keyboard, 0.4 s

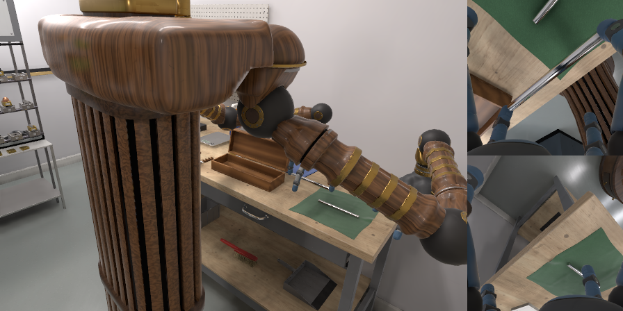R 610 599 864, 0 100 0, -73 0 68, 195, tips 0 -110 179, 146 0 157, 0 109 179, -146 0 157. L 339 598 1146, -2 100 0, 73 1 -68, 173, tips 0 97 180, 116 0 177, 0 -95 180, -116 0 176. Base. Camera 724, 1 40 92, 100 -3 0

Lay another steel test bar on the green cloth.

L> d86 f49 s36 q1 x15
